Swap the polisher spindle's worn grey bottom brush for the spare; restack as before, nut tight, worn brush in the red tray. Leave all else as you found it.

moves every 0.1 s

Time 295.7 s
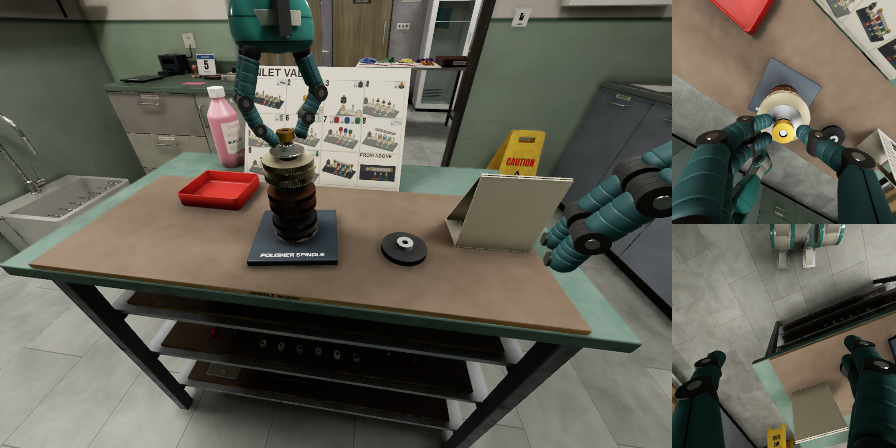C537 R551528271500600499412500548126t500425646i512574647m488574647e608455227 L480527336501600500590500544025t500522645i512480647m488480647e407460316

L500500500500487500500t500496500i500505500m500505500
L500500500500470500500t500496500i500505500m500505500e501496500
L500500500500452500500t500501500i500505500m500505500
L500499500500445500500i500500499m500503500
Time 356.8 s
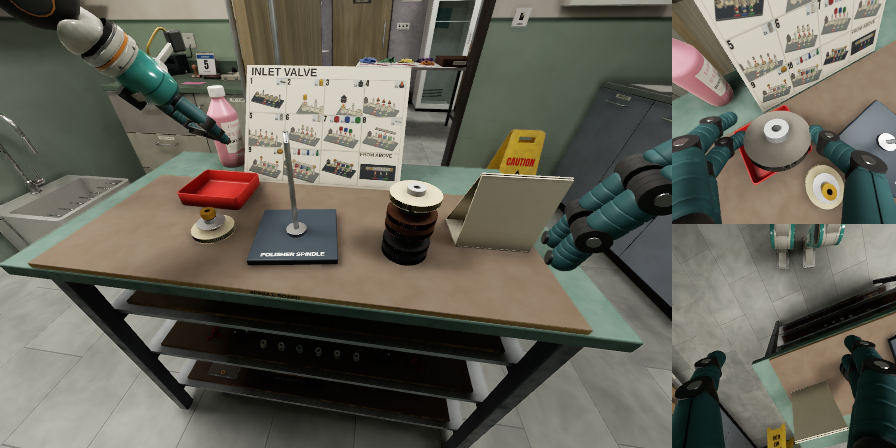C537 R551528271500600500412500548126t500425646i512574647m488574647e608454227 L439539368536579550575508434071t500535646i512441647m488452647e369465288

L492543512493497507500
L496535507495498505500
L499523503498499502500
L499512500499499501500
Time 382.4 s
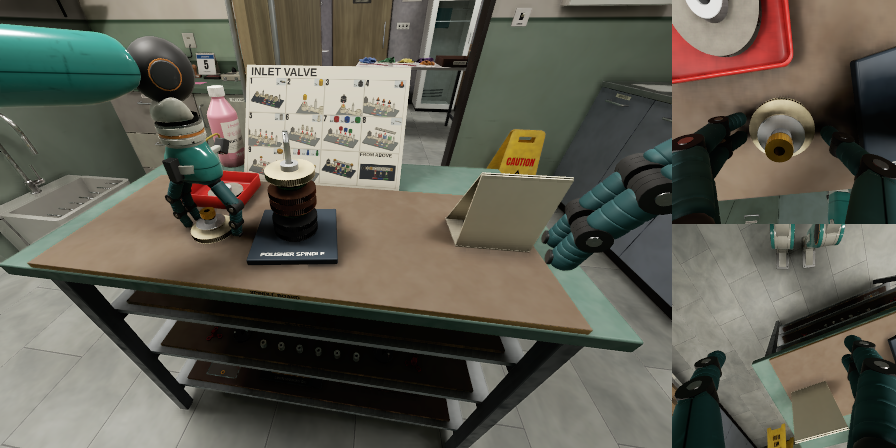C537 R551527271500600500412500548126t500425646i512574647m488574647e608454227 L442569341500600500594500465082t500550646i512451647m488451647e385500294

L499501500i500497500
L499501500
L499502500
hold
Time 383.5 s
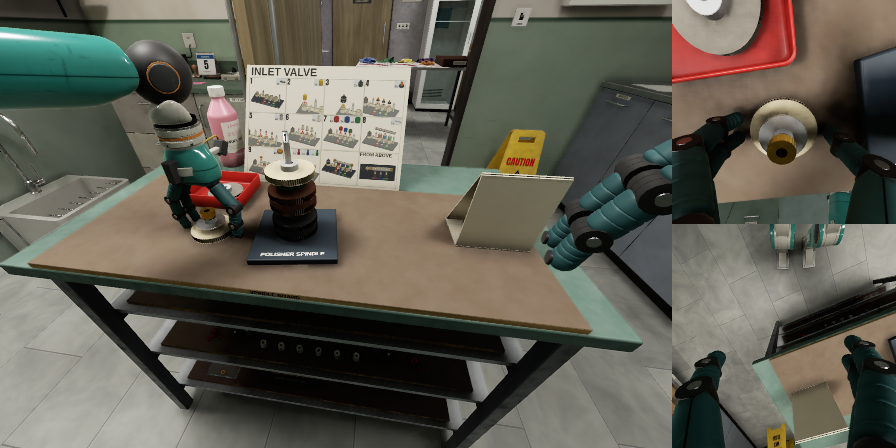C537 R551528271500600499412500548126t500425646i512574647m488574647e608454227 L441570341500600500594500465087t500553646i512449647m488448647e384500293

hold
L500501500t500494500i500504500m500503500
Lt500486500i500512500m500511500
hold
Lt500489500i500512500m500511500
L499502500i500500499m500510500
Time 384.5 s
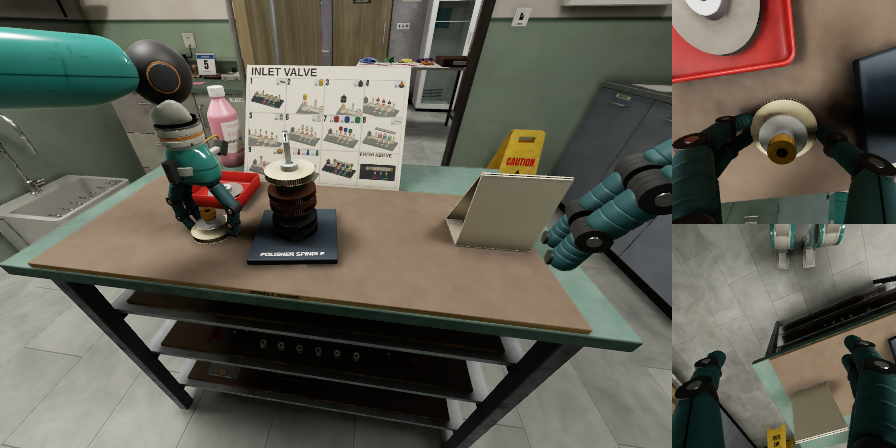C537 R551528271500600499412500548126t500425646i512574647m488574647e608454227 L441570341500600500594500465067t500544646i512460647m488459647e384500293

Li500516498
Lt500476496i500519497m500519497
Lm500519497
Li500519497
L500501500t500477496
L500498500
L500495500
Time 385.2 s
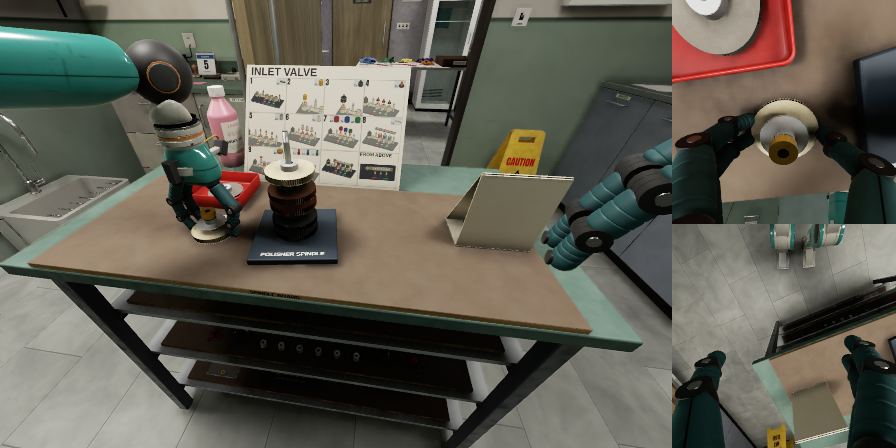C537 R551528271500600499412500548126t500425646i512574647m488574647e608454227 L441570340500600500594500465065t500543646i512462646m488461647e384500294

L500494500
hold
L500499500
hold
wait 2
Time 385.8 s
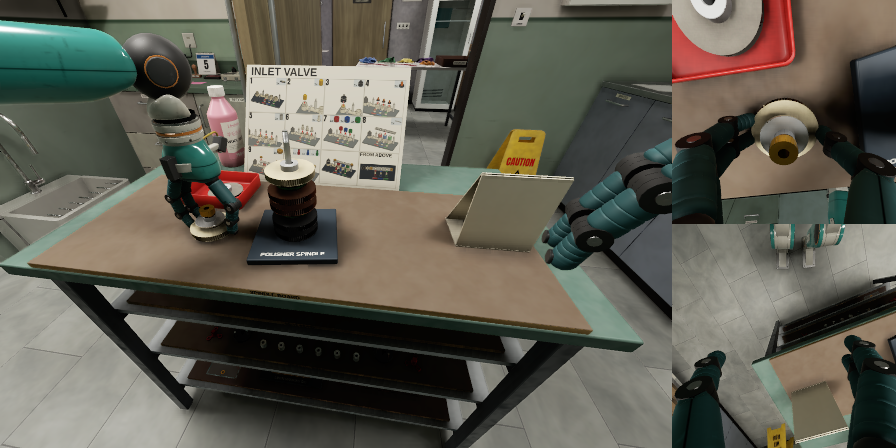C537 R551527271500600500412500548126t500425646i512574647m488574647e608454227 L441568341500600500594500465065t500543646i512462646m488461647e384500294

L500491500
L501481500
L502474500
L505469499
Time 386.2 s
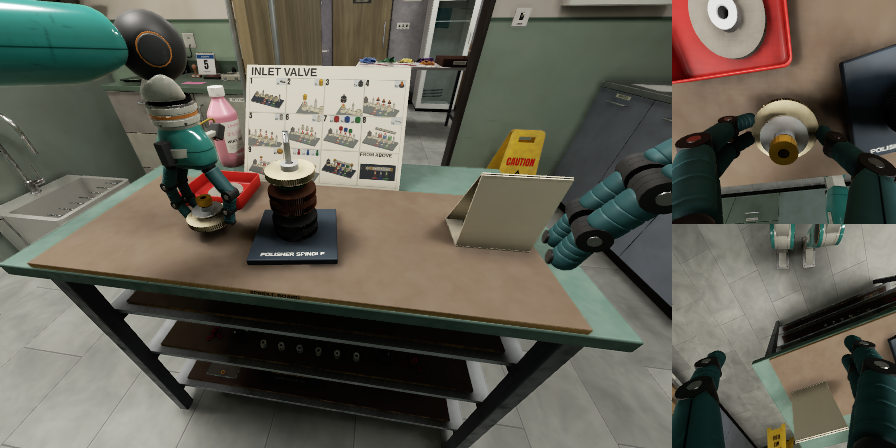C537 R551527271500600500412500548126t500425646i512574647m488574647e608454227 L442562341500600500594500465065t500543646i512462646m488461647e383497294

L511460498
L516455497
L520453498
L523454498e514485517
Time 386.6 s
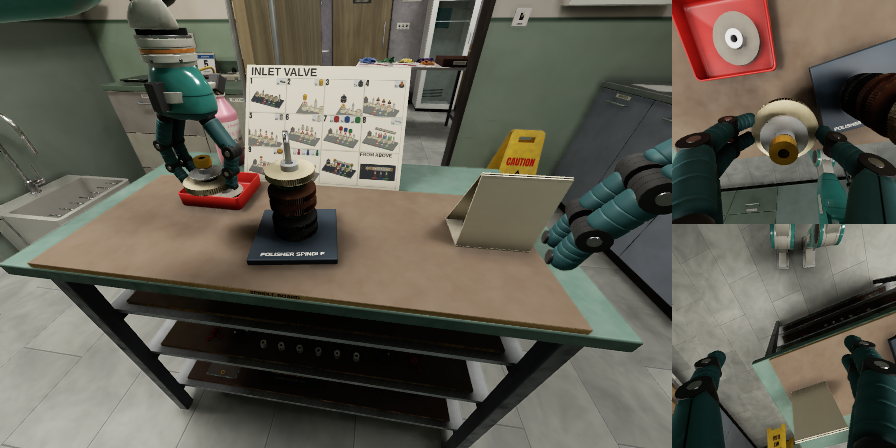C537 R551527271500600499412500548126t500425646i512574647m488574647e608454227 L448543340500600500594500465065t500543646i512462646m488461647e386491299

L526455497e515475520
L528458496500499500500e516469521
L532460496e521471521
L535464496e525472520
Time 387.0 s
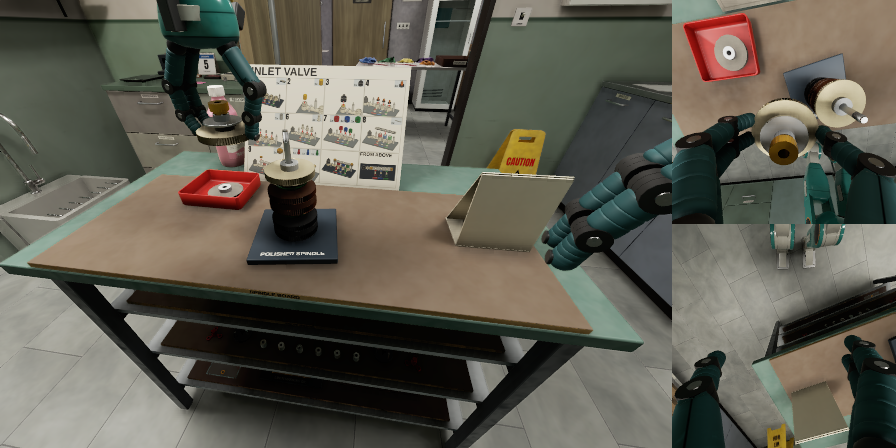C537 R551527271500600499412500548126t500425646i512574647m488574647e608454227 L461524338500600500594500465065t500543646i512462646m488461647e394479308

L538471496e528473519
L539481496e530481517
L533494497e527495512
L523504498e519504507
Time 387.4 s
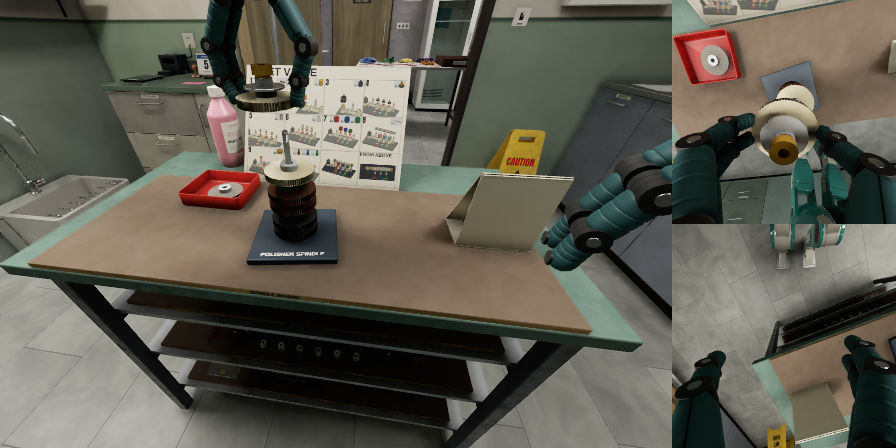C537 R551528271500600499412500548126t500425646i512574647m488574647e608454227 L477515336499600500594501465065t500543646i512462646m488461647e406471315

L513512499
L505514500500500499500
L501509500
hold
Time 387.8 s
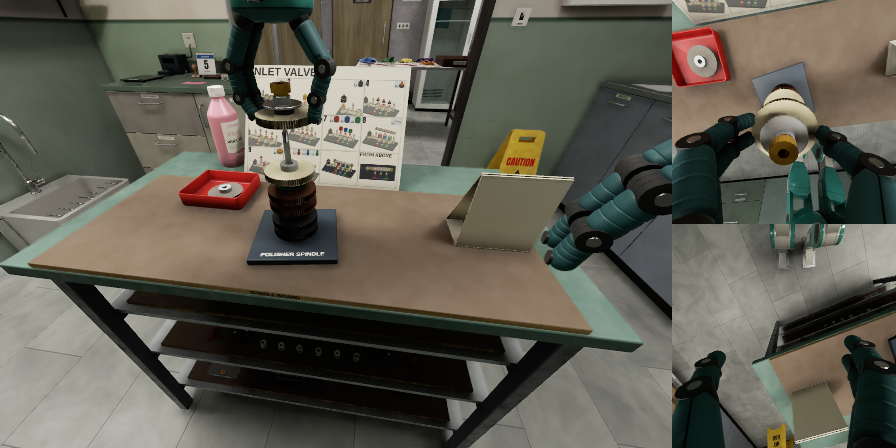C537 R551528271500600499412500548126t500425646i512574647m488574647e608454227 L480520336500600500594500465065t500543646i512462646m488461647e409474316

hold
hold
L499501500
L499503500
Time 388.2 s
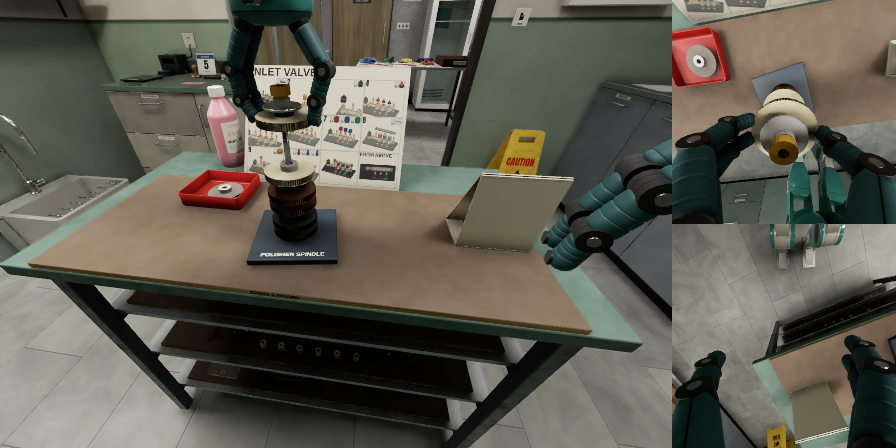C537 R551528271500600499412500548126t500425646i512574647m488574647e608454227 L480521336500600500594500465065t500543646i512462646m488461647e409474316

L499504500
L500504500
L500504500
L500505500
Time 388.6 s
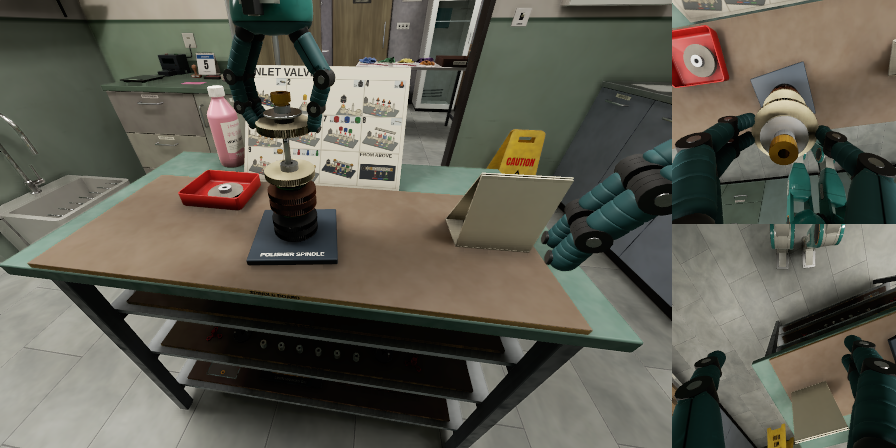C537 R551528271500600499412500548126t500425646i512574647m488574647e608454227 L480523336500600500594500465065t500543646i512462646m488461647e408475316

L500505500
L500505500
L500506500
L500506500
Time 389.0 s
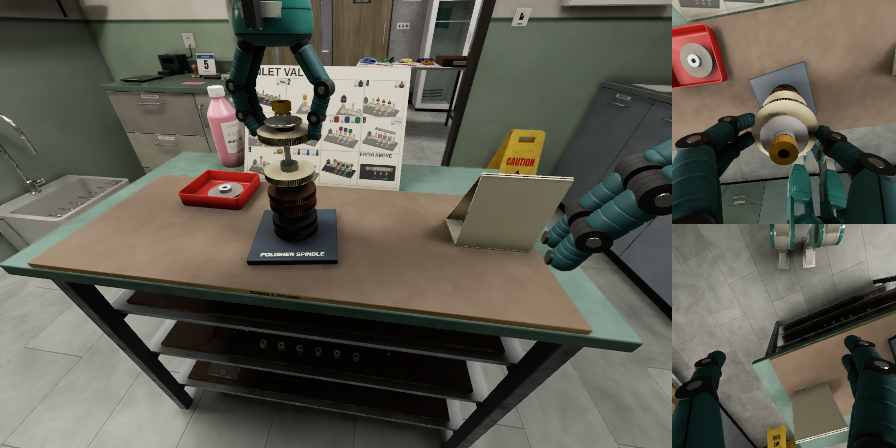C537 R551528271500600499412500548126t500425646i512574647m488574647e608454227 L480526336500600500594500465065t500543646i512462646m488461647e408476316

L500504500
hold
hold
hold
L500505500
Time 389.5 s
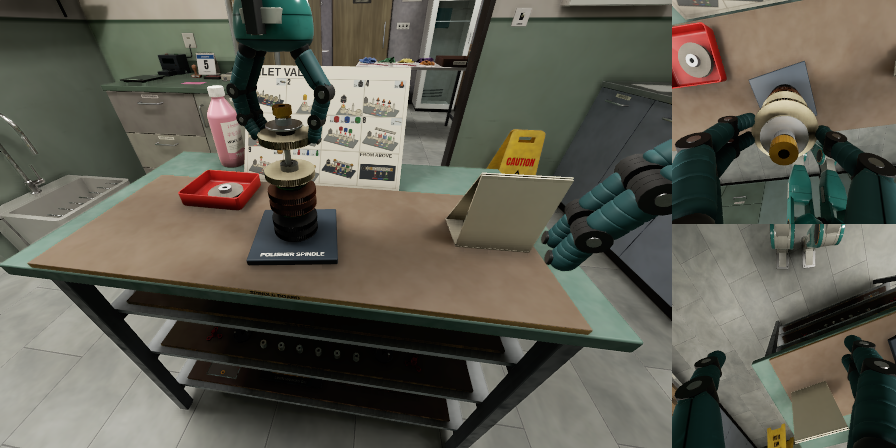C537 R551528271500600500412500548126t500425646i512574647m488574647e608454227 L480527336500600500594500465065t500543646i512462646m488461647e408477315

L500510500
L500512500
L500511500
L500510500
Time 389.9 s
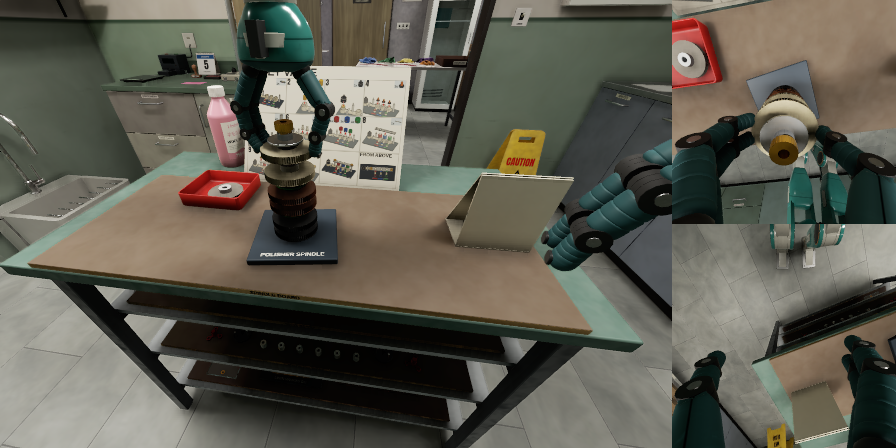C537 R551528271500600499412500548126t500425646i512574647m488574647e608454227 L480532336500600500594500465065t500543646i512462646m488461647e408479315

L500509500
L500507500
L500505500
hold
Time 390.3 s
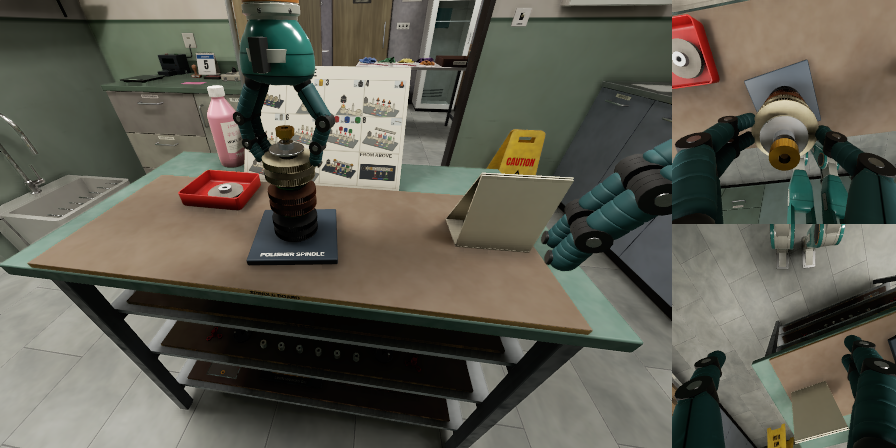C537 R551528271500600499412500548126t500425646i512574647m488574647e608454227 L480535336500600500594500465065t500543646i512462646m488461647e408481315

hold
hold
L500501500t500488499i500510499m500510499
Lt500499500i500501500m500501500
L500500500500499500500t500502500i500499500m500498500
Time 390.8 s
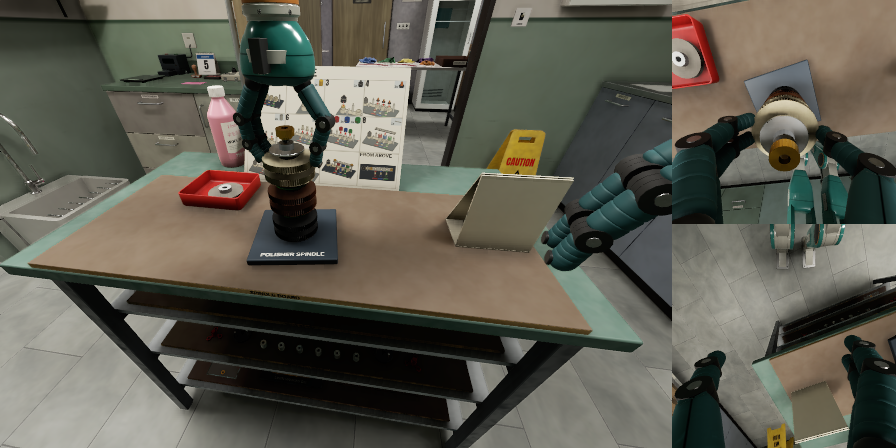C537 R551528271500600500412500548126t500425646i512574647m488574647e608454227 L480535336501600500594500465066t500544646i512461647m488460647e408481315

Lt500503500i500497500m500497500
L500496499500499500500t500503500i500496500m500496500
L500492499500498500500t500507500i500490500m500491500
L501490500500498500500t500505500
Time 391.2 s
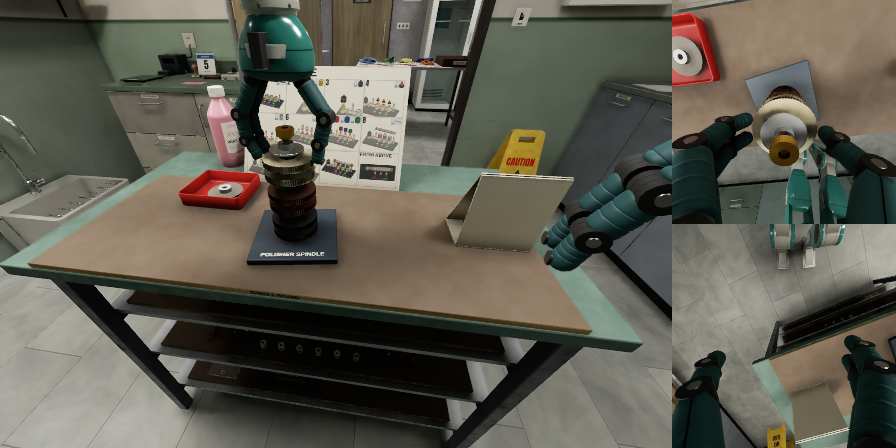C537 R551528271500600499412500548126t500425646i512574647m488574647e608454227 L480533336501600500595499468074t500548646i512457647m488456647e408480315

L501490499500497501500t500503500i500494500m500495500
L501490499500497500500m500498500
L501490500500497500500
L500490500500497500500
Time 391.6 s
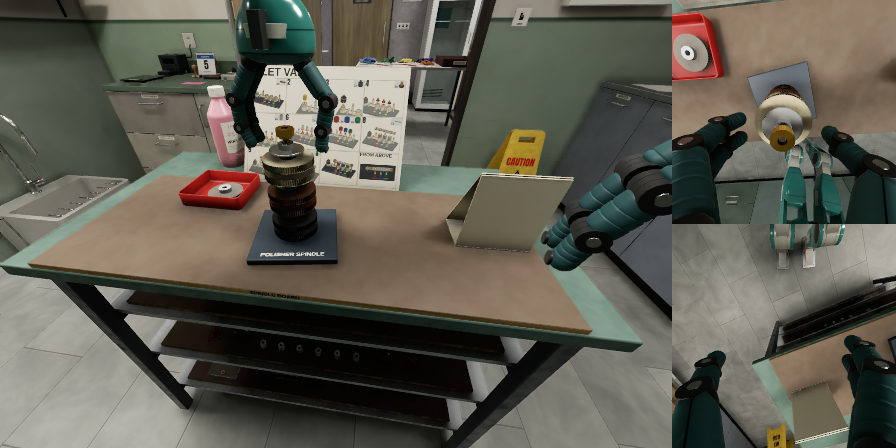C537 R551528271500600499412500548126t500425646i512574647m488574647e608454227 L480529336500600500596500472083t500551646i512451647m488451647e408479315

L500491499500497500500
L500494500
L500498500
hold
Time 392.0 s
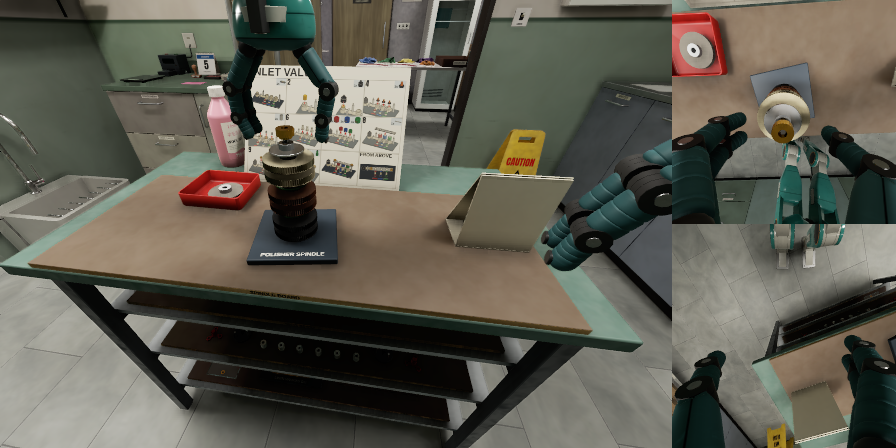C537 R551528271500600499412500548126t500425646i512574647m488574647e608454227 L480526335500600500597500474083t500551646i512451647m488451647e408478316

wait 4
L500501500
hold
hold
hold
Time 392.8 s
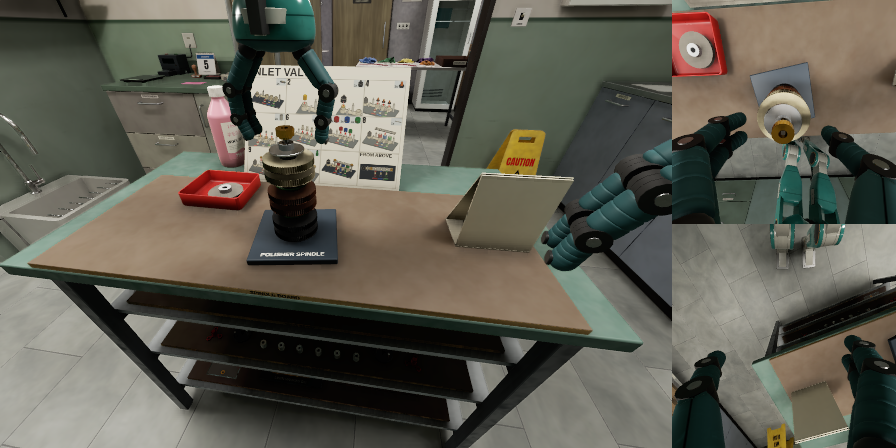C537 R551528271500600499412500548126t500425646i512574647m488574647e608454227 L480526335500600500597500474083t500551646i512451647m488451647e408478315

L500500500500498500500t500491500i500508500m500508500
L500500501500496500500t500487500i500512500m500512500
L500500501500495500500i500512500m500512500
L500500500500495500500i500512500m500512500
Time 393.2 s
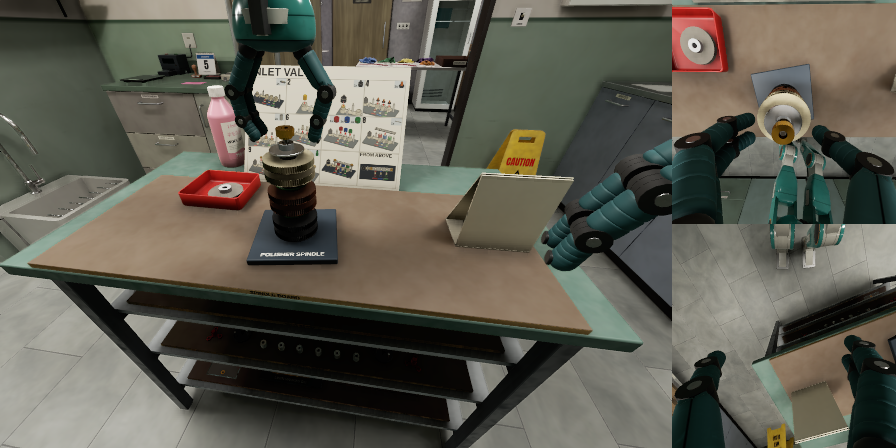C537 R551528271500600499412500548126t500425646i512574647m488574647e608454227 L480526336500600500598500480061t500539646i512462647m488461647e409478315

L500500500500495500500t500491500i500512500m500512500
L500500500500495500500t500489500i500512500m500512500
L500500500500495500500t500489500i500505500m500505500
L500499500500495500500t500495500i500505500m500505500
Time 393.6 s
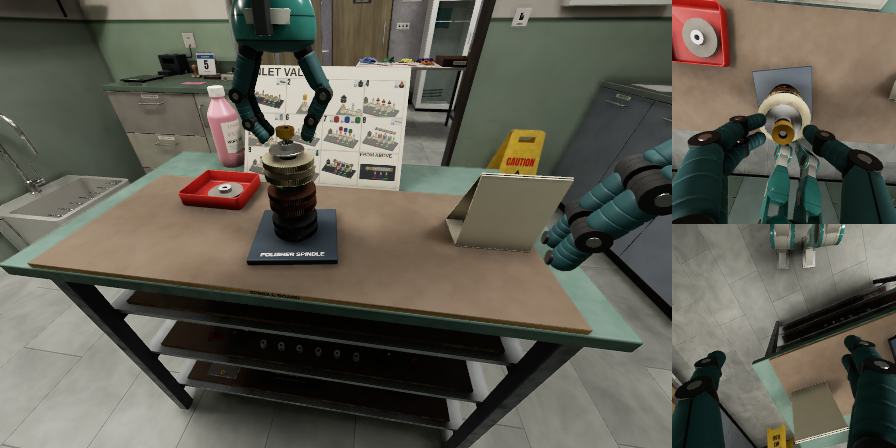C537 R551528271500600499412500548126t500425646i512574647m488574647e608454227 L480526336500600500599500488039t500528646i512472647m488472647e409478315

L500499500500495500500t500498499m500503499
L500500500500495500500t500493498i500508499m500508499
L500500500500496500500t500496499i500502499m500502499
L500500500500496500500t500492499i500504499m500504499
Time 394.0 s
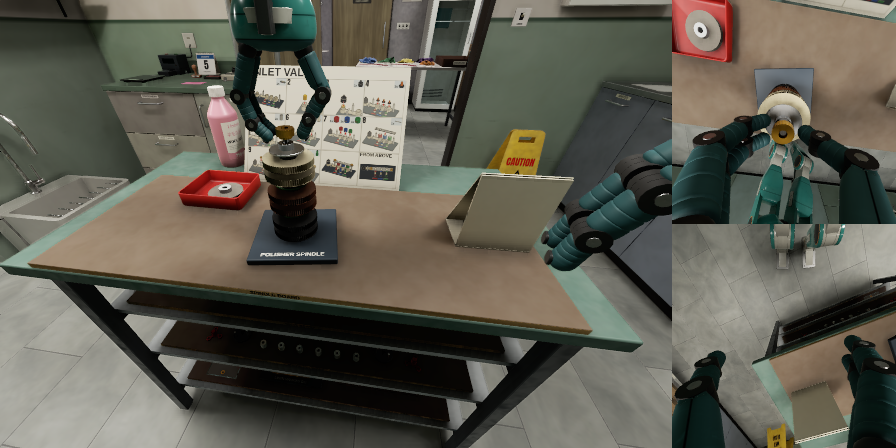C537 R551528271500600499412500548126t500425646i512574647m488574647e608454227 L480526336500600500600500495029t500524644i512477646m488477646e409478315

Lt500502501i500497500m500498500
L500500500500499500500m500498501
Lt500505501i500497501
hold
Lt500496500i500503500m500504500
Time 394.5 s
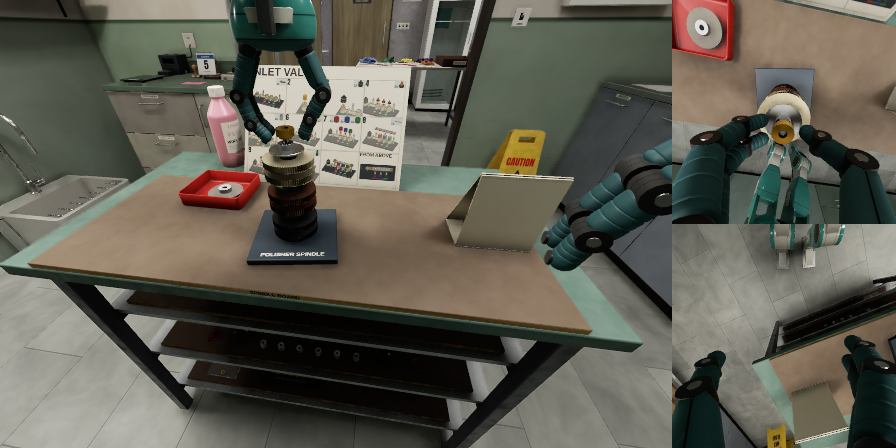C537 R551528271500600499412500548126t500425646i512574647m488574647e608454227 L480526336500600500600500496034t500526645i512475647m488475647e409478315

Li500505500m500505500
L500500500500501500500i500505500m500505500
Lt500496500i500505500m500505500
L500500500500502500500t500496500i500505500m500505500
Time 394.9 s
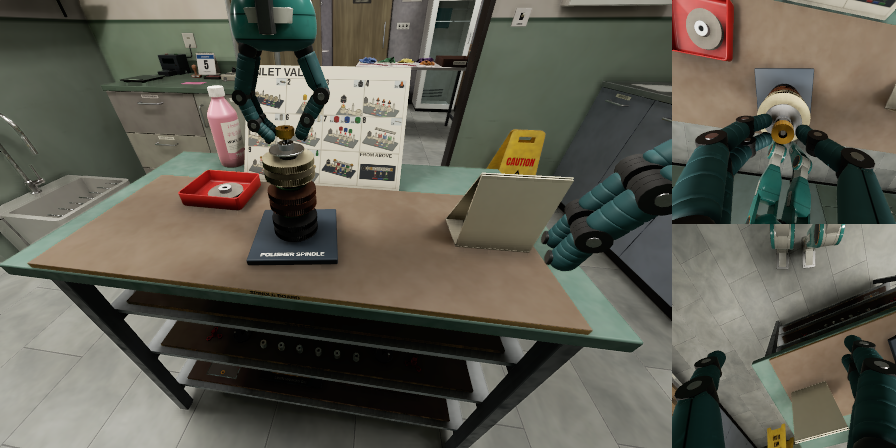C537 R551528271500600499412500548126t500425646i512574647m488574647e608454227 L480526336500600500600500495024t500521645i512480647m488480647e409478315

L500500500500506500500t500496500i500505500m500505500
L500500500500513500500t500496500i500505500m500505500
L500500500500531500500t500501500i500505500m500502500
L500500500500548500500t500497499i500502499m500503499
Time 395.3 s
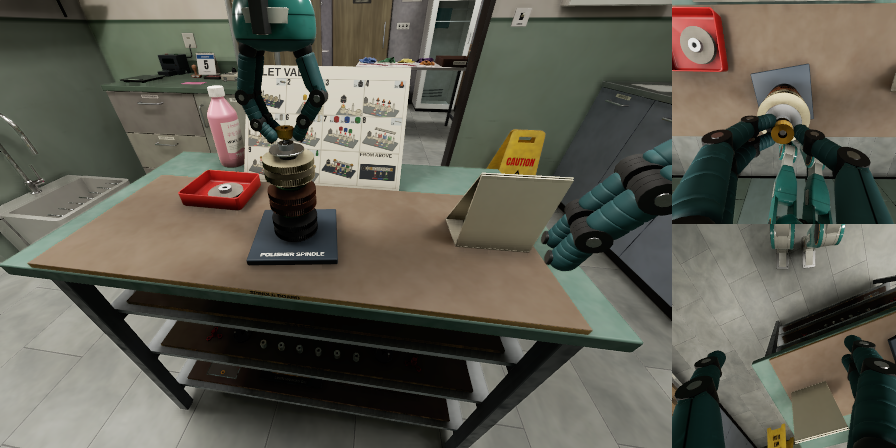C537 R551528271500600499412500548126t500425646i512574647m488574647e608454227 L480526335500600500596500471018t500519646i512484647m488484647e409478316

L500500500500556500500t500490496i500507497m500508497e499493501
L501500500499558500500t500482493i500512495m500513495
L501500500499558501500t500481491i500514494m500514494
L500500501500558500500t500487495i500509497m500510496
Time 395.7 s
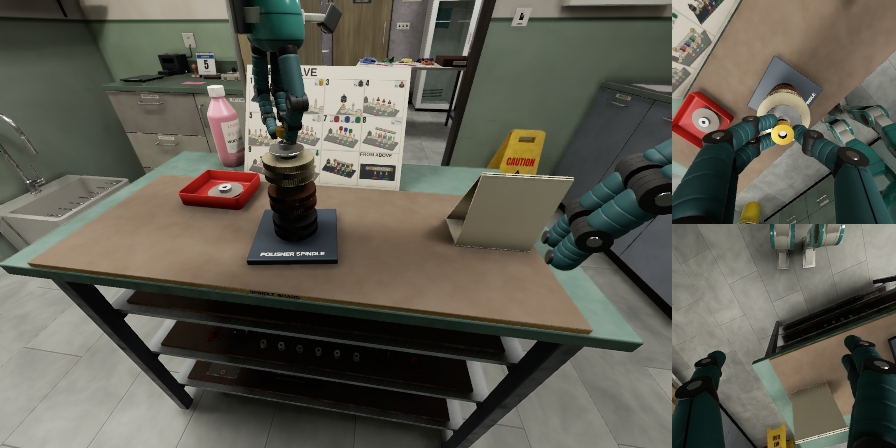C537 R551527271500600499412500548126t500425646i512574647m488574647e608454227 L480526335500600500540500408015t500517645i512485646m488485646e408476316

L500500501500558500500t500486494i500510496m500511495
L501500501499558500500t500484493i500511496m500513495
L501500501499558500500t500482492i500513495m500514494
L501500501500558500500
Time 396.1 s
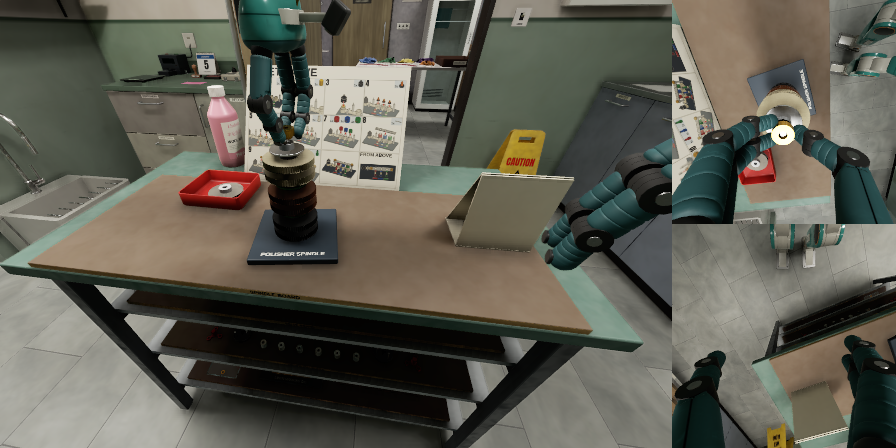C537 R551527271500600500412500548126t500425646i512574647m488574647e608454227 L480526335500600500455500411014t500517645i512485646m488486646e408475316

L501500501500558500500e500494501
L501499500499557500500
L502499500499559500500
L502500500500559500500
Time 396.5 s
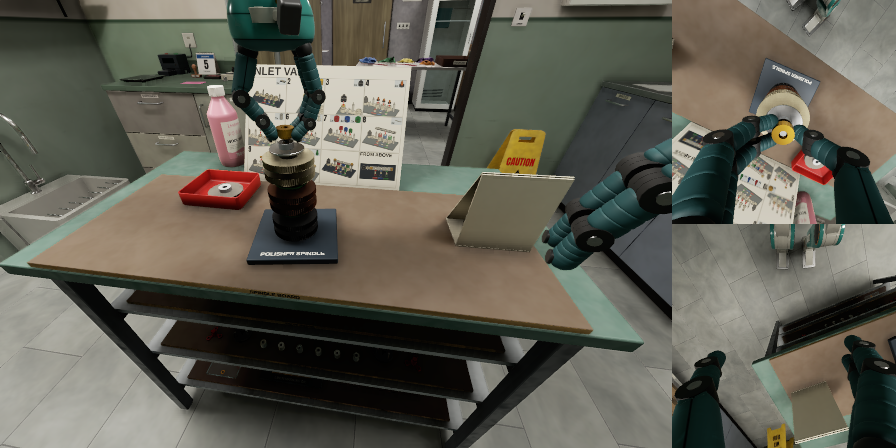C537 R551527271500600499412500548126t500425646i512574647m488574647e608454227 L480526335500600500402500478014t500517645i512486646m488486646e408473316

L502500500500558500500
L502500500499559500500
L502500500499558500500
L502500499500558500500e501495500
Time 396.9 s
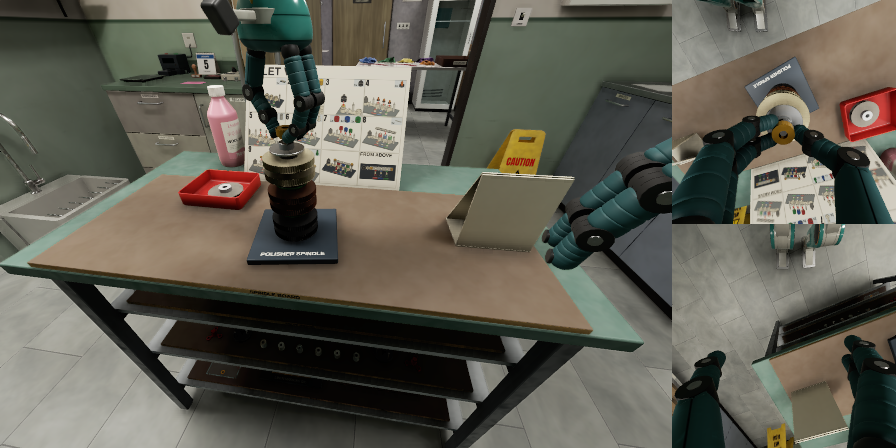C537 R551527271500600500412500548126t500425646i512574647m488574647e608454227 L480526336500600500421500561014t500517645i512486646m488486646e408472316

L502500499500559500500
L501500499499558501500
L501500499499557501500
L501500499499558500500
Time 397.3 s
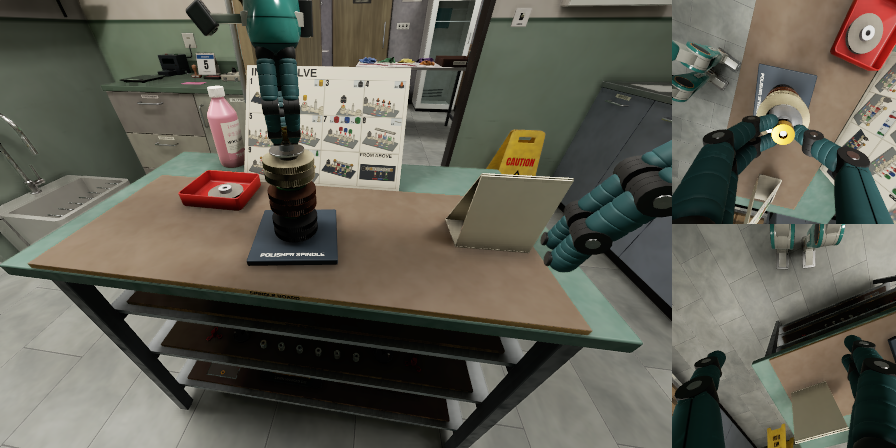C537 R551528271500600499412500548126t500425646i512574647m488574647e608454227 L480527336500600500496500600014t500517645i512486646m488486646e408471316

L501500499500559500500
L501500499500558500500
L501500499499558500500
L500500499499555500500e500495501
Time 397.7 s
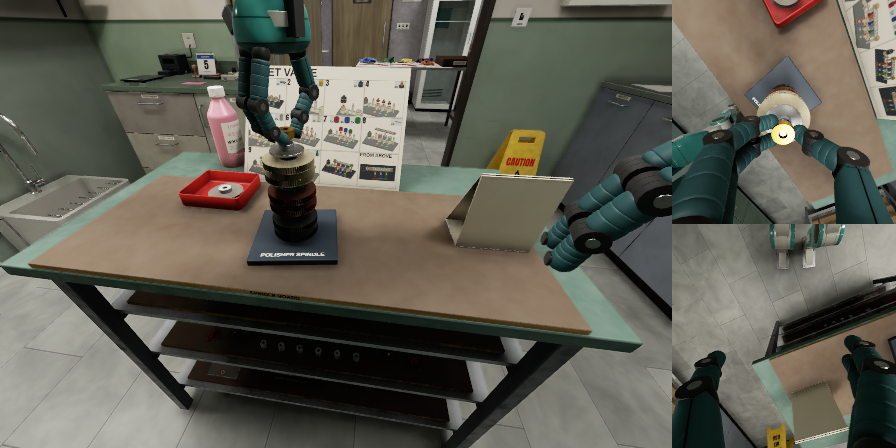C537 R551528271500600499412500548126t500425646i512574647m488574647e608454227 L480527336500600500575500566014t500517645i512485646m488486646e408471316

L500500499500534500500
L500500499500512500500t500484493i500510496m500511496
Lt500487495i500509497m500509497
Lt500485493i500510496m500511496
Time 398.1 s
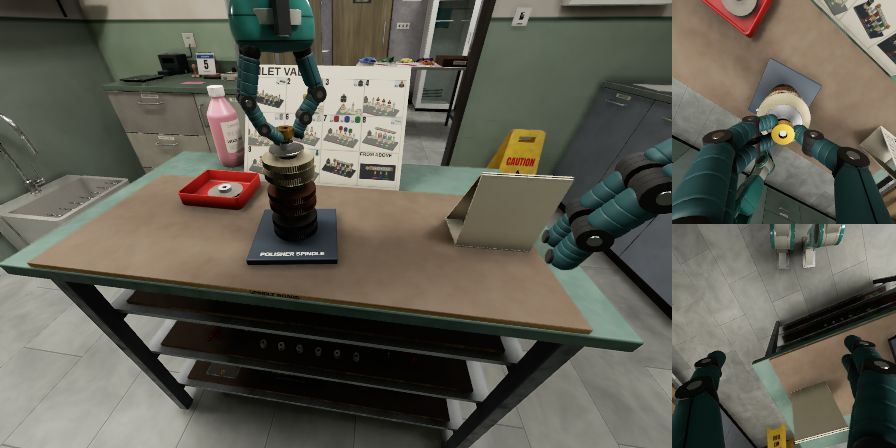C537 R551527271500600500412500548126t500425646i512574647m488574647e608454227 L480527336500600500591500541015t500517645i512485646m488486646e407470316

Lt500488495i500509497m500509497
Lt500496499i500503499m500503499
L500500500500498500500t500501500i500499500m500499500
L500500500500495500500t500502500i500498500m500498500
L500500500500489500500t500503500i500497500m500497500
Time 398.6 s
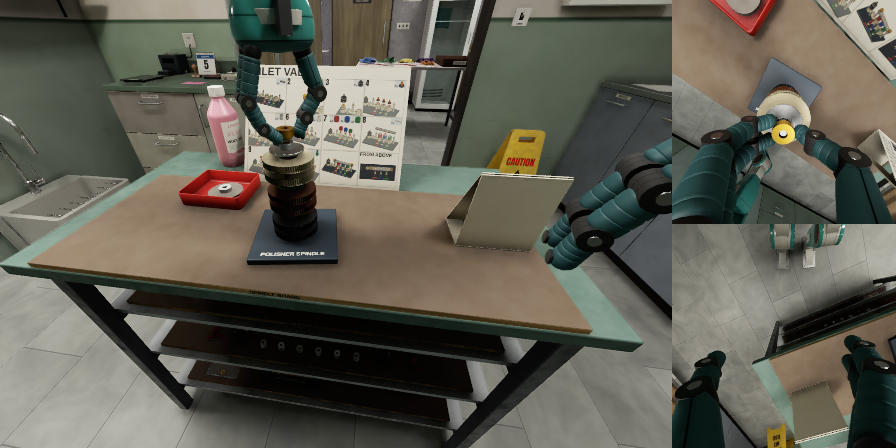C537 R551527271500600499412500548126t500425646i512574647m488574647e608454227 L480527336500600500589500546019t500519645i512483646m488484646e407470316

L500500500500471500500t500504500i500496500m500496500
L500500500501452500500t500508500i500492500m500492500
L500500500501443500500t500505500
L500500500500442500500
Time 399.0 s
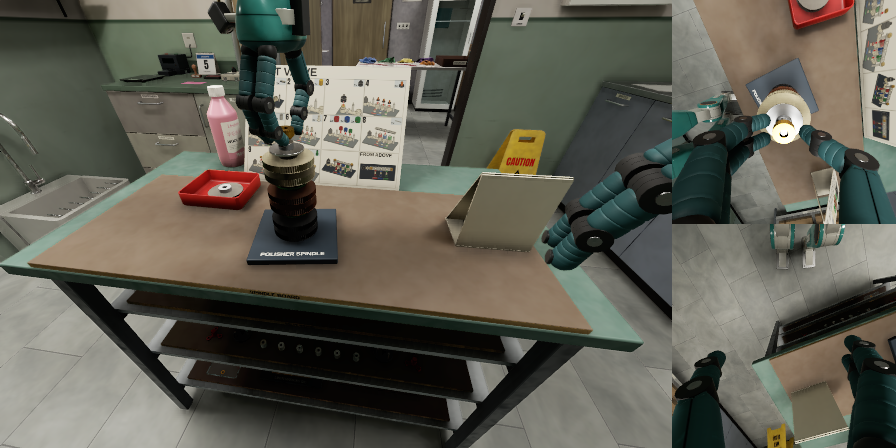C537 R551527271500600499412500548126t500425646i512574647m488574647e608454227 L480527335500600500537500593032t500526645i512477646m488477646e407471316

L500500500500442500500m500497500
L500500500501442500500
L500500500501442500500e500499500
L500500500501442499500
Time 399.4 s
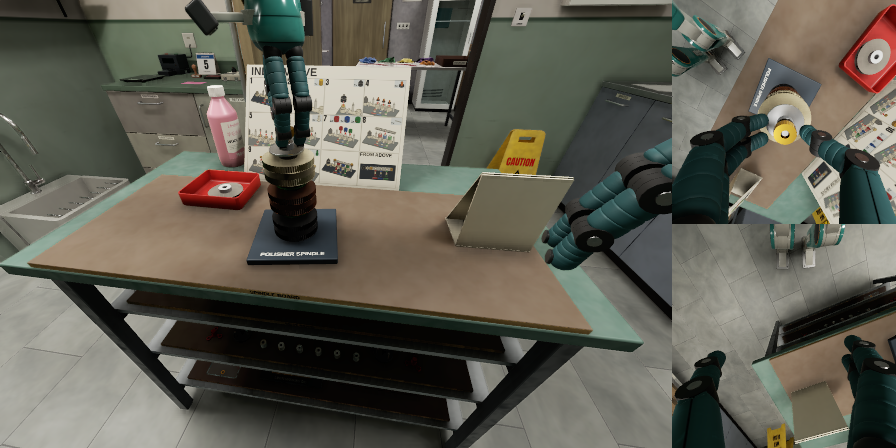C537 R551527271500600500412500548126t500425646i512574647m488574647e608454227 L480527335500600500452500588034t500526645i512475646m488475646e408472316

L500499500501442499500
L500500500500442499500
L500500500500442500500
L500500500500442500500
